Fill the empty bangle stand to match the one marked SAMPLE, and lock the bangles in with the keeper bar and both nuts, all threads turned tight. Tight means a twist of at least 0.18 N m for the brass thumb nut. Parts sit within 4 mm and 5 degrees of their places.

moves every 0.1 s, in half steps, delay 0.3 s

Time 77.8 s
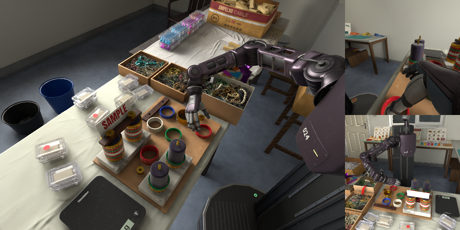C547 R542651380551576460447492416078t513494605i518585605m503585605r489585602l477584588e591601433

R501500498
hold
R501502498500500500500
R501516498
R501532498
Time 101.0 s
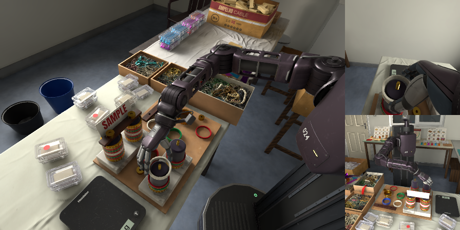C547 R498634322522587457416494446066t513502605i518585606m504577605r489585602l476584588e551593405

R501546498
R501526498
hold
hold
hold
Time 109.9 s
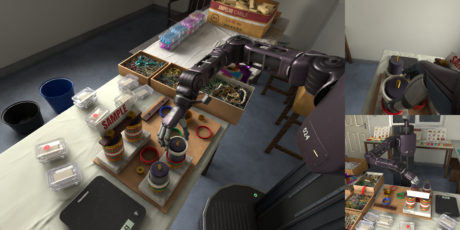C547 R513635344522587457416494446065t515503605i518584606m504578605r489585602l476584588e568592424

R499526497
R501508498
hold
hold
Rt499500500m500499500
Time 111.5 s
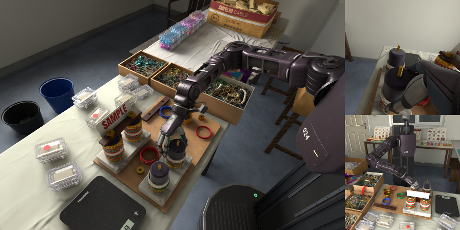C547 R511643344522588458417494444074t515497605i518586605m504582605r489585602l476583588e568597422

R450510505518472516500t498499500r500501500
R450524505518472516500
R452534506518472516500
R456548506517476515500
R462558505515480514500
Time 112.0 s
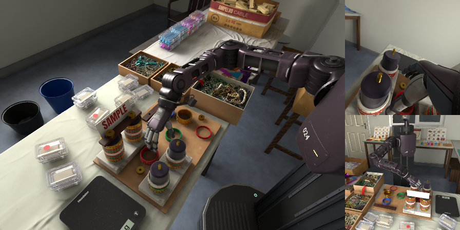C547 R500640347518595476433494426077t513494605i518584606m504584605r489585602l476584588e560594416

R475554503511486509500
R490544501
R498524499
R501508498502500501500
hold
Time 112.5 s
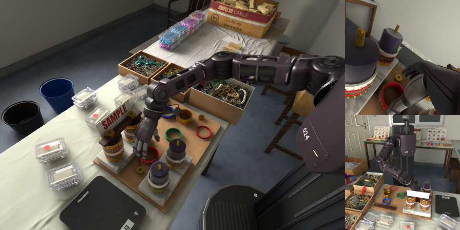C547 R490653349512599491448498414077t513494605i518584605m504584605r489585602l476584588e553599405

hold
R501514498
R501532498
R501536498501500503500e500512493
R501528498
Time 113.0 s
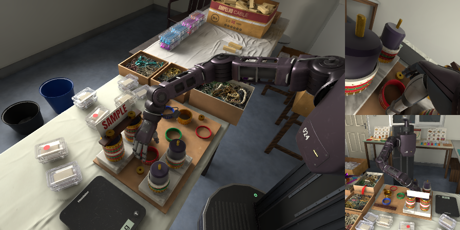C547 R490655349511599491449498414077t513494605i518584605m504584605r489585602l476584588e552601404

R501514498
hold
hold
hold
Rt502509500m500492500
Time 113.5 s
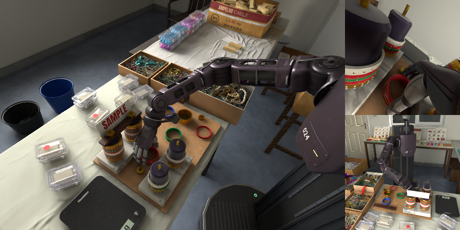C547 R490663349511599491449498414077t513494605i518584605m504584605r489585602l476584588e553603402

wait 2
Rt500503499m499496500
Rt500505499m499494500
Rt500507499m499492499
Rt500508500m500490499
Rt499508500m502488498
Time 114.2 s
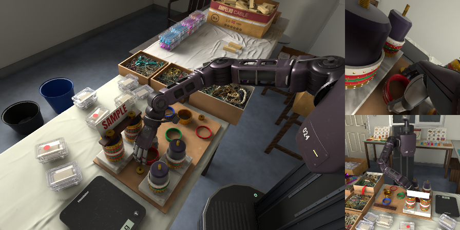C547 R490662349510599491449498414068t515501604i518584605m503579605r489585602l476584588e553603402

Rm503486498
hold
hold
R501468498
R501434498
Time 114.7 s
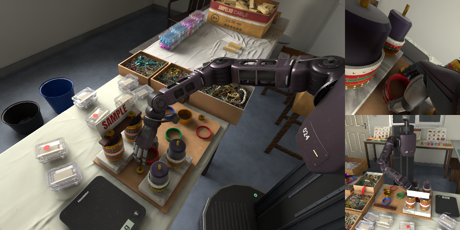C547 R490662349510599491448498414066t515502604i518584605m504578605r489585602l476584588e553603402

R503408495
R505394489
R511394474e492442514
R516398458
R523412436
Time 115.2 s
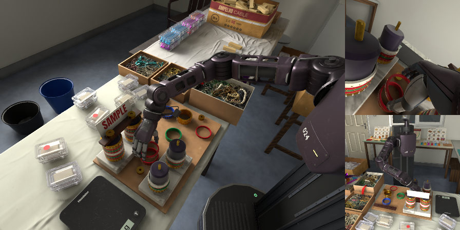C547 R490651348510599491448498414066t515502604i518584605m505578605r489585602l476584588e552598405

R527432421499500497500
R532456409
R534480410
R528500428
R519510450
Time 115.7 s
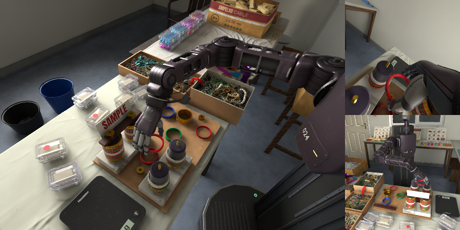C547 R494627336511599492448498414066t515502604i518584605m505578605r489585602l476584588e549585405

R510508476
hold
hold
hold
R502500497
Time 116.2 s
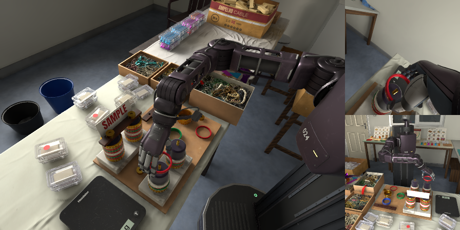C547 R500626320511599491448498414066t515502604i518584605m505578605r489585602l476584588e545585398

R502510497
R503528499e502508501
R503538499
R501534498
R501528498
R501524498
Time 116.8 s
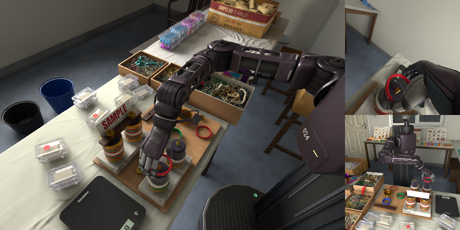C547 R500630320511599491448498414066t515502604i518584605m505578605r489585602l476584588e545586398

R501528498
R502540497
R502544497
R501538498
R501524498
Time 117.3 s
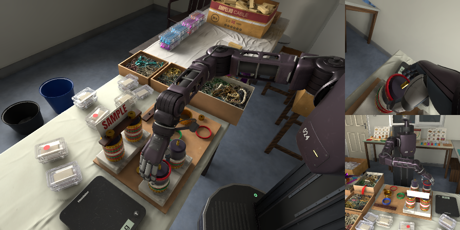C547 R500637320511599491448498414066t515502604i518584605m505578605r489585602l476584588e546590397

R502512497
hold
hold
hold
Rt499501500m499499500
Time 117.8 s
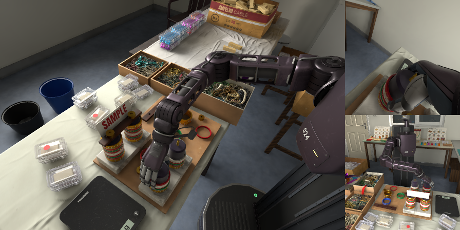C547 R500645320511599491448498414066t515502604i518584605m505578605r489585602l476584588e546595396

Rt500499500m500499500
Rt500498500i500502500m500502500r500502500l500502499
Rt500496500i500504499m501503500r500504500l500503498
Rt500491500i500504499m500506500l500504498
Rt499493500i500501500l500501499
Rt498497500i500497501r500498500l500499501
R501494498t498501500m499501500r500496500
